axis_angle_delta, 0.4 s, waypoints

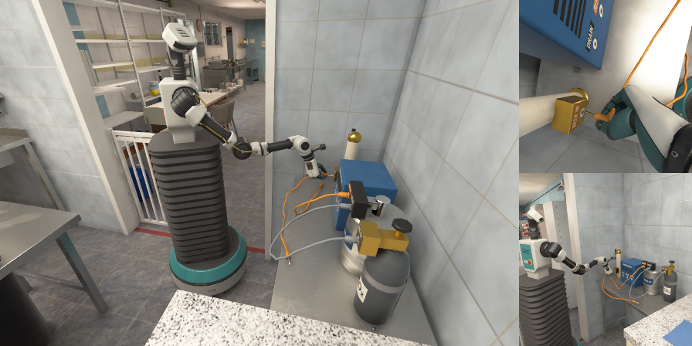R 686 -289 89, 79 27 -55, -30 -61 -73, 3, tips 19 34 124, 16 59 125, 7 45 63, -10 43 56, -22 42 51. Base. Camera 101 -1275 711, 19 85 -49, 97 -23 -1

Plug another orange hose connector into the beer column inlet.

position: -0.2 0.0 0.0; rotation: -0.20 -0.28 0.94 5.3; gripper: 0.0; thumb: 0.2 3.2 -1.5; index: 0.5 -3.1 -1.6; middle: 0.0 -0.1 0.0; ring: 0.0 0.0 0.0; little: 0.0 0.0 0.0
base: 0.0 0.0 0.0
